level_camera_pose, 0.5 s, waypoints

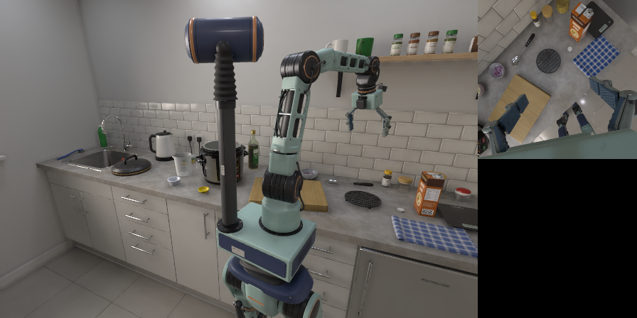R 547 239 1013, 25 95 18, 59 0 -81, 136. Base. Camera 653, -1 33 95, 100 2 0
R637560503525595518559500419136 B500500500

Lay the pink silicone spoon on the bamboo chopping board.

B490549500
